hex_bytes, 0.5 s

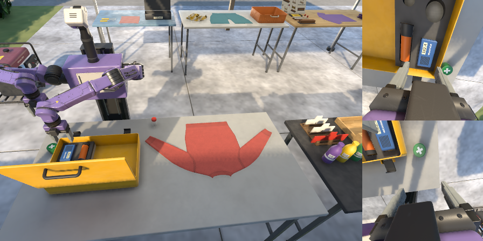R -748 777 831, 0 100 0, -99 0 -14, 94. L -599 831 687, 0 100 0, -99 0 -11, 68. Base. Camera 999, 2 70 71, 100 -3 0

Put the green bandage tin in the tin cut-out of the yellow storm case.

85980A83E8028007D20007876A48038017FE85847E800800800
